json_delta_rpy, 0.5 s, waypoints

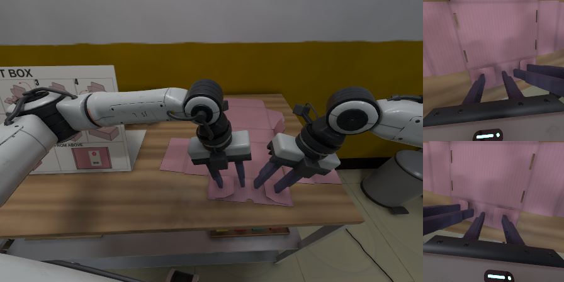R 395 -90 768, -2 25 -97, 11 -96 -26, 50. L 386 9 768, 3 -26 -97, 11 -96 26, 50. Base. Head 12 46. Camera 149 16 1169, 68 14 -72, 20 -98 0

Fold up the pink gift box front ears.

{"right": {"position": {"x": 17.7, "y": -44.6, "z": 59.9}, "rotation": {"roll": -5.2, "pitch": -0.4, "yaw": 0.0}}, "left": {"position": {"x": 7.7, "y": 47.0, "z": 60.6}, "rotation": {"roll": 5.2, "pitch": 0.7, "yaw": 0.1}}}
